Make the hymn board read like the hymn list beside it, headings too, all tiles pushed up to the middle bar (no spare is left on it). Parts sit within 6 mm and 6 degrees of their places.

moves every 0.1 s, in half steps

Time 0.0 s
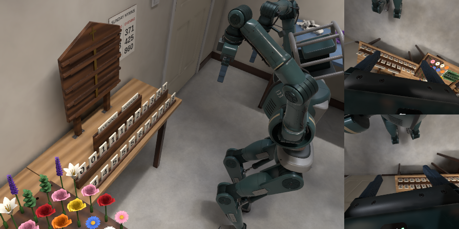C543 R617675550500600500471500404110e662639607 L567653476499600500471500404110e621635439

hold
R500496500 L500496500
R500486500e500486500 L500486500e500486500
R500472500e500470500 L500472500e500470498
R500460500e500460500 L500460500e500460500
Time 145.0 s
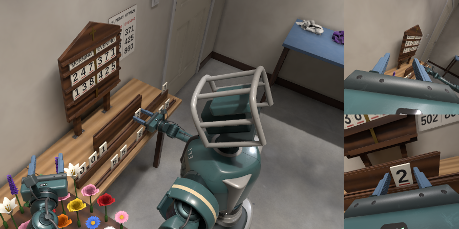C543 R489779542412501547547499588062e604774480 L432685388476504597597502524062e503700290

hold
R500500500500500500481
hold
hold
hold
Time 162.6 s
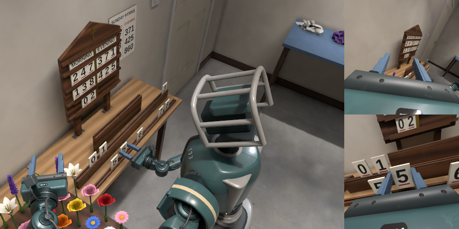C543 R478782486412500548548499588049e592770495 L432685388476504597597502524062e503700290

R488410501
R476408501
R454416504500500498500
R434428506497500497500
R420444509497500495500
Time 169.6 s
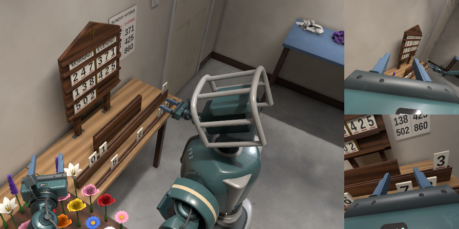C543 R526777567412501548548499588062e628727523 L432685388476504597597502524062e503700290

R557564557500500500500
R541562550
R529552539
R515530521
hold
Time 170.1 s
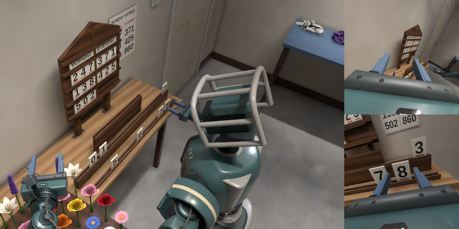C543 R536791578412501547547499588062e625735522 L432685388476504597597502524062e503700290

R500500500
hold
R498500500
R483500508
R468502515
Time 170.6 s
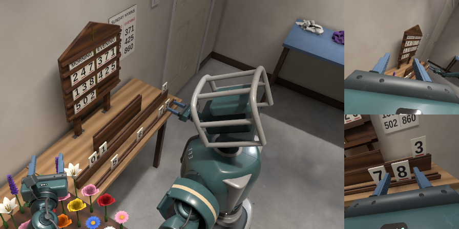C543 R535791579412501547547499588062e624735522 L432685388476504597597502524062e503700290

R468502515
R480502510
R491502506
hold
hold
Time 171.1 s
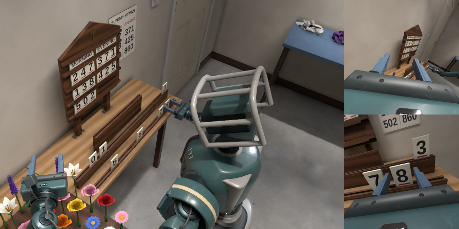C543 R530791582412501547547499588062e620738522 L432685388476504597597502524062e503700290

R500498500500500502481
R500498500
hold
hold
R500498500
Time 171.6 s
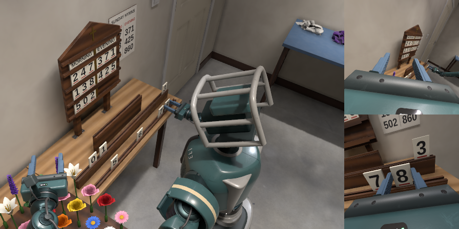C543 R530791581412500547547499588049e620739522 L432685388476504597597502524062e503700290

R500480500500500500494
R500458500
R500432498
R498414498
R483406497
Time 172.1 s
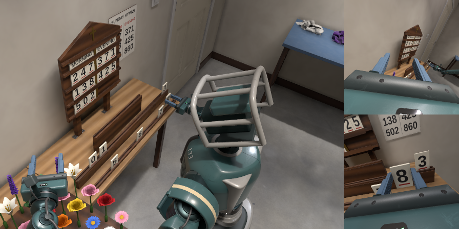C543 R530777582412500547547499588049e626727525 L432685388476504597597502524062e503700290

R466408493500498498500
R445420491497500497500
R427434491497500495500
R413448494497500495500
R407460497497500495500
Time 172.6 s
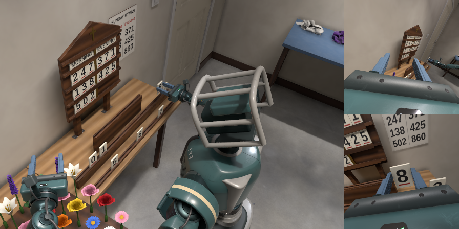C543 R514758580412505548548499588049e624721528 L432685388476504597597502524062e503700290

R403470498496500493500
R402476500496498493500
R400480501496500493500e419510523
R398482501496500493500e411500523
R398484503496500491500e407486522
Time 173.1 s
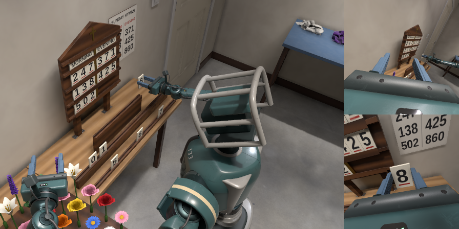C543 R486751580413512547547499588049e605729532 L432685388476504597597502524062e503701290

R401482505496502491500e406474520
R415484504496502491500e415474514
R433488504496502493500e430474509
R464494504e460482504
R488498503e486496501
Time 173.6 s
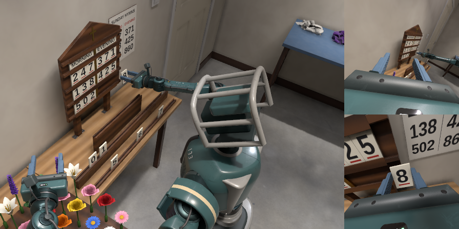C543 R466747581414519547548498588049e585723535 L432685388476504597597502524062e503701290

hold
hold
R483500508
R468498515502500502500
R474496512
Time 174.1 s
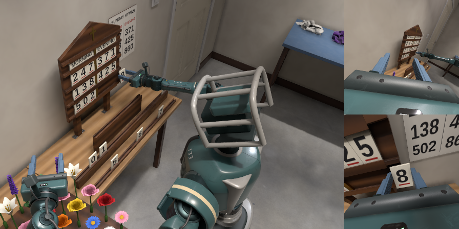C543 R463747583414518547548498588049e581724535 L432685388476504597597502524062e503701290

R487494507503500505500
R493496504507500513500
R490498502510500520500e487572468
R492502500510500520500e483580457
R492504490507500513500e486560464
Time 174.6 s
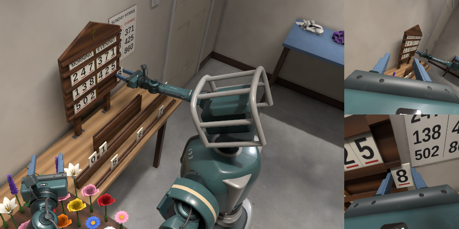C543 R459746583412504547547498588049e577736529 L432685388476504597597502524062e503700290

R488506472503502505500e491530479
R473504449e491508494
R463506432500500500510e487500497
R459506423500498498509e482502494
R459504423e478502490
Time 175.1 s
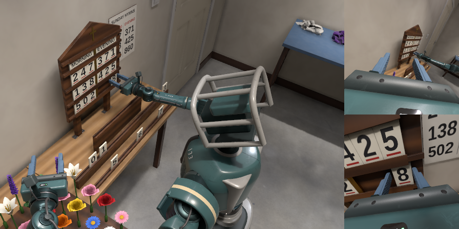C543 R453747572413501548548498587056e573741525 L432685388476504597597502524062e503700290

R460500427e473504489
R463500430500496500500e475506487
R474502444500484500500e491502496
R485500460500476500500
R489500466500478500500
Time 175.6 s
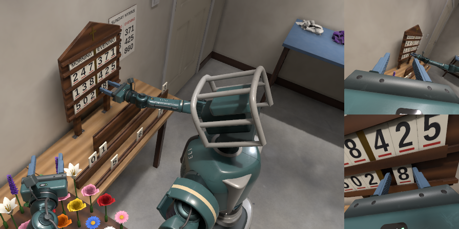C543 R444747553408501539539498592058e569742523 L432685388476504597597502524062e503700290

R486498464500486500500
R486500472500492500500
R490500484
hold
R500500498
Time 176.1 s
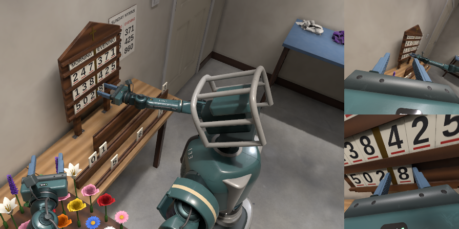C543 R441747547406501533533498594058e568742523 L432685388476504597597502524062e503700290

hold
hold
R527502490
R557508478500500500504
R577524467500504500500
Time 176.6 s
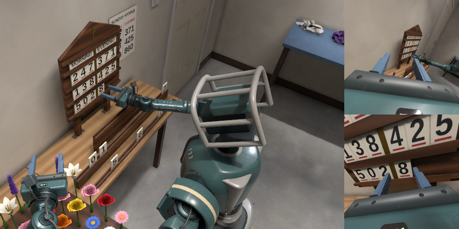C543 R449748544406501533533498594062e574742524 L432685388476504597597502524062e503700290

R581538458500506500500
R584546453500508500500
R586546453500508502500
R586546453500508502500
R586548453500508502500
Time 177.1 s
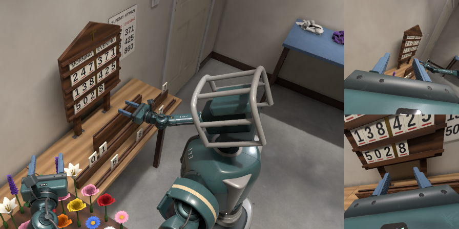C543 R473760531408501540540499592062e595749521 L432685388476504597597502524062e503700290

R586548453500508502500
R586548453500508502500
R586548451500508500500
R582552454500508500500
R569568461502508502500e539512473
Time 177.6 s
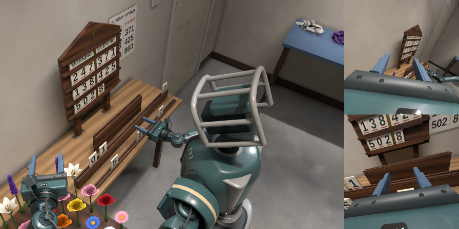C543 R494772519411501545545499589062e612752515 L432685388476504597597502524062e503700290

R555584470
R533580483500504500500
R515568493
R503540497
hold
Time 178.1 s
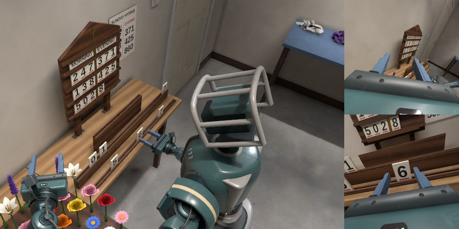C543 R502790514412500548548499588062e615757508 L432685388476504597597502524062e503700290

hold
R500500500
R498500502
R484502510
R467504517
R469504517
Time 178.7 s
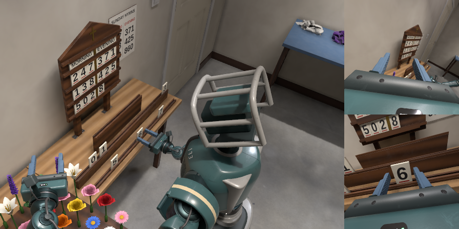C543 R497791517412500548548499588062e612758508 L432685388476504597597502524062e503700290

R480500512
R491500506
hold
hold
R500500498500500500481
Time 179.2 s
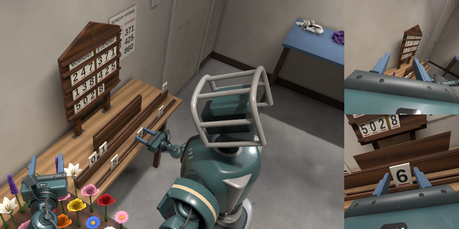C543 R496791518412500548548499588061e610759508 L432685388476504597597502524062e503700290

hold
R500500500
hold
R500496500
R500478500500500500494
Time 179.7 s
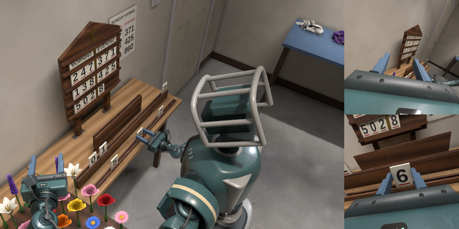C543 R496790518412500548548499588049e610759508 L432685388476504597597502524062e503700290

R500454500
R500428500
R498408502
R494402518
R486406538500498500500
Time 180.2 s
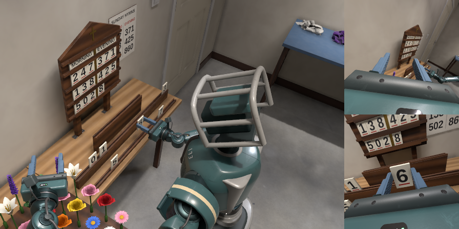C543 R495768520412501548548499588049e613752514 L432685388476504597597502524062e503700290

R476420560498498498500
R470434578497500497500
R463450588497500495500
R458462593496500493500
R455472596496502493500
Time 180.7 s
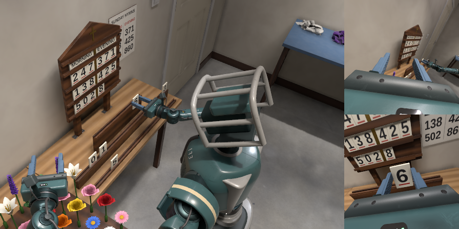C543 R485754543412506548548499588049e608741525 L432685388476504597597502524062e503700290

R453480598496502493500
R451484598496500493500
R451484596496500491500
R453484594496500491500
R455484594496500491500
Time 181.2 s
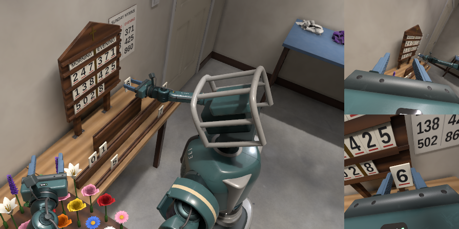C543 R473749567413514548548498588049e595733531 L432685388476504597597502524062e503700290

R460488580496500493500
R468490562497500495500
R483496534
hold
R500502500
hold
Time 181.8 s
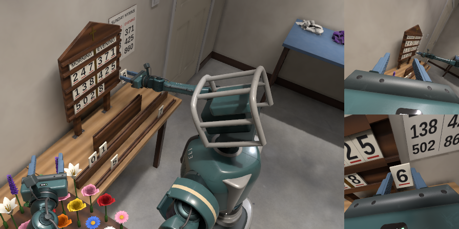C543 R466747581414518547548498588049e585727534 L432685388476504597597502524062e503700290

R498500500
R483498508
R470498515
R476498513502502502500
R487496507503502503500
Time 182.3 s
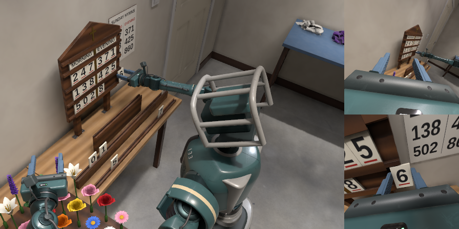C543 R461746583414517548548498588049e580727533 L432685388476504597597502524062e503700290

R490496502507500513500
R490496502513498522500
R491502496511500522500e480580453
R490506484507502513500e485550466
R485504470e490526480
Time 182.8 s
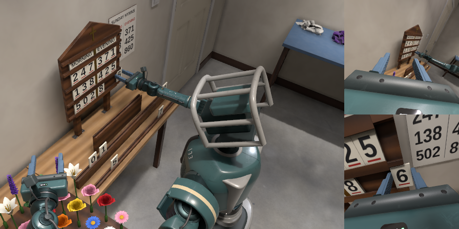C543 R458746581413500548548498587049e575742525 L432685388476504597597502524062e503700290

R482504463
R476504456500498498510
R476504456500498500509
R477502458
R479500461
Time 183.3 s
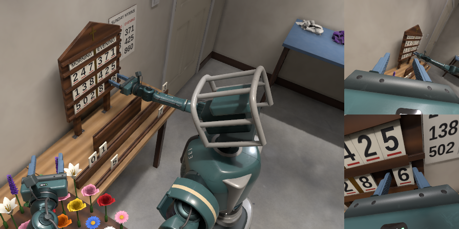C543 R452747570412501548548498588058e573744523 L432685388476504597597502524062e503700290

R482500463500494500500
R486500464500482500500
R489500466500476500500
R488500464500480500500
R487500468500488500500
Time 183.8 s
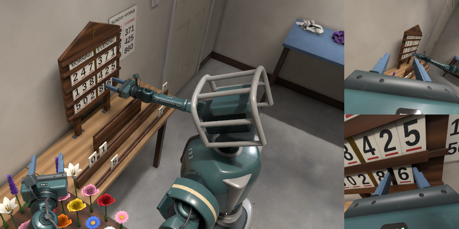C543 R449747560406501534534498594058e573744523 L432685388476504597597502524062e503700290

R489500476
R491500486500498500500
hold
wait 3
R500500498
hold
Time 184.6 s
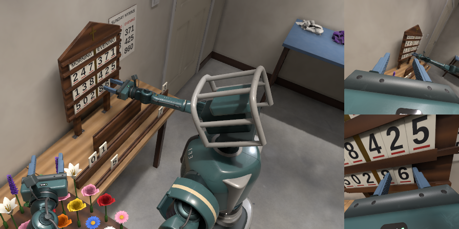C543 R447747558406501533533498594058e572744523 L432685388476504597597502524062e503700290

hold
R523500481
R543502460500500500504
R534512431500502500500
R515518407500504500500
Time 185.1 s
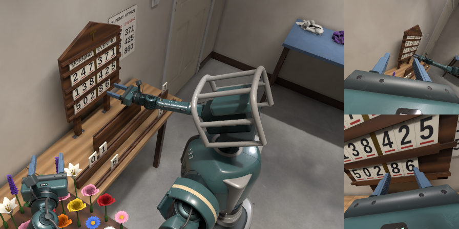C543 R454748547406501534534499594062e580746523 L432685388476504597597502524062e503700290

R506522392500506500500e507544466
R506520392500506500500e499548457
R504522393500506500500e494546454
R504522393500506502500
R504522393500506502500
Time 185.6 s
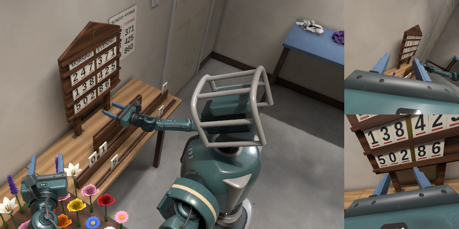C543 R455754517408500539539499592062e579758512 L432685388476504597597502524062e503700290

R504520393500506500500
R506520392500506500500
R506522392500506500500
R503522391500506500500
R503522391500506500500
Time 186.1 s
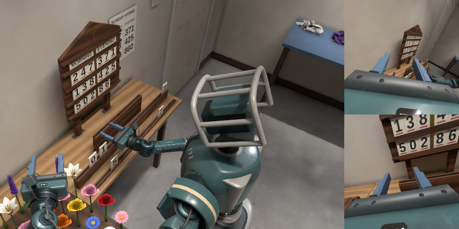C543 R456759487411500545545499589062e575768494 L432685388476504597597502524062e503700290

R502528395500506500500
R499536398500504500500
R492550406500504500500
R485564419
R480564437
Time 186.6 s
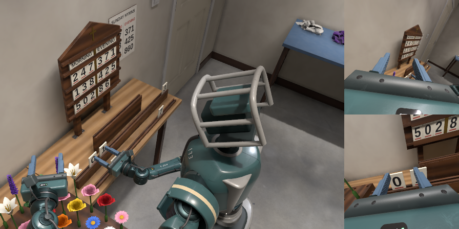C543 R455772462412500548548499588062e569773474 L432685388476504597597502524062e503700290

R484554454
R491532477
R497510495
hold
R500500500
hold
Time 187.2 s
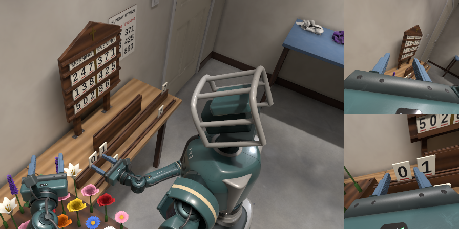C543 R453777458412500548548499588062e566773469 L432685388476504597597502524062e503700290

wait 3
R500502502
hold
R500500500
hold
R491500504
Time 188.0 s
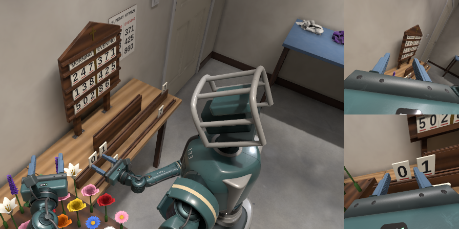C543 R453778458412500548548499588062e566773469 L432685388476504597597502524062e503700290

R472504514
R465504520
R473502516
R484500510
hold
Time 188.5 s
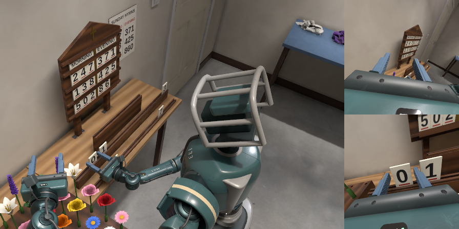C543 R446778462412500548548499588062e561771470 L432685388476504597597502524062e503700290

hold
R500500500500500500481
hold
hold
hold
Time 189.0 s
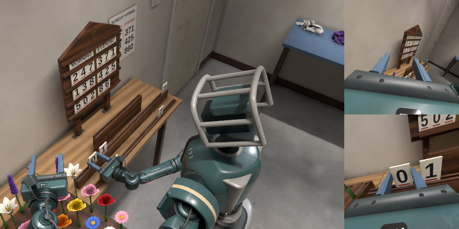C543 R446778462412500548548499588049e561771470 L432685388476504597597502524062e503700290

R500496498
R502480498500500500494
R502456500
R500430500
R499412504
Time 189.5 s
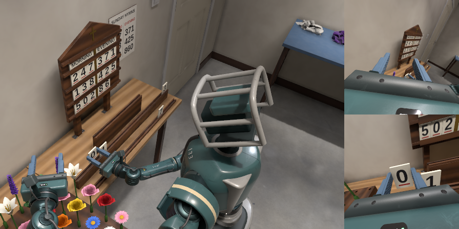C543 R446767462412500548548499588049e561771470 L432685388476504597597502524062e503700290

R503414526
R509430553500500498500
R513458581
R517480599500500498500
R517490609497500497500
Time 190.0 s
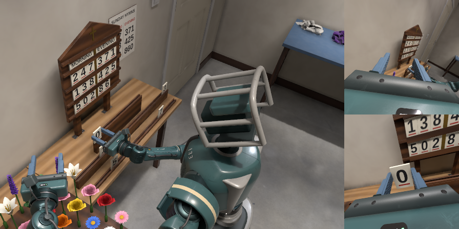C543 R449754481412503548548498588049e564770481 L432685388476504597597502524062e503700290

R517490609497502497500
R519490606499502496500
R519492606499500496500
R517492607497500497500
R517492607497500497500
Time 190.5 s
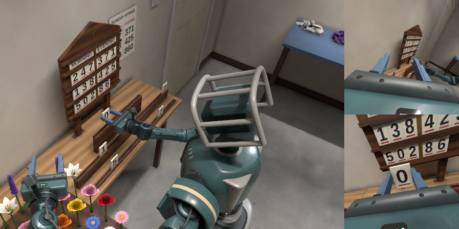C543 R454752510413507548548499588049e573765499 L432685388476504597597502524062e503700290

R519490606497500495500
R519490606
R519492606497500497500
R519492606497500497500
R519492606499500494500
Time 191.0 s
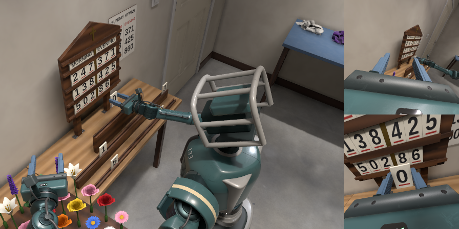C543 R459750539413512548548499588049e581754516 L432685388476504597597502524062e503700290

R519490606499502496500
R519490606497502497500
R518492605497500497500
R518492605499500496500
R518492603499500496500
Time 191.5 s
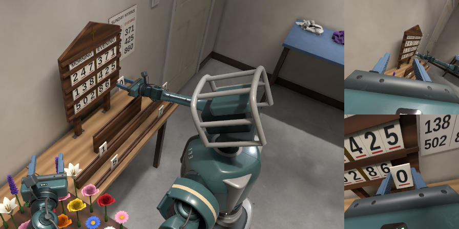C543 R463748566414515548548498588049e585741527 L432685388476504597597502524062e503700290

R514492587497500497500
R512494567497500497500
R508498537
hold
hold
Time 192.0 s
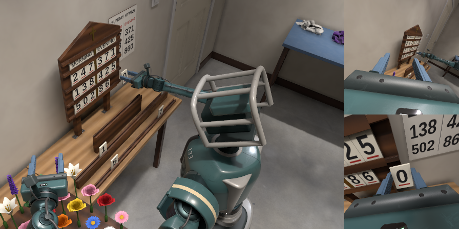C543 R466747581414518548548498588049e585732532 L432685388476504597597502524062e503700290

hold
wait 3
R498498498
hold
hold
hold
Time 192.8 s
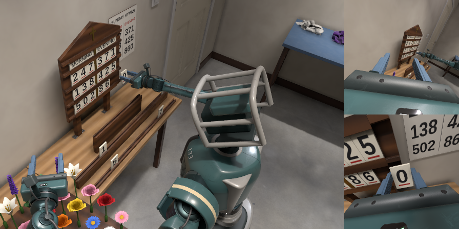C543 R466747580414518548548498588049e585732532 L432685388476504597597502524062e503700290

R484500510
R467498519
R471496516502500502500
R485494507503500505500
R491494504510500516500
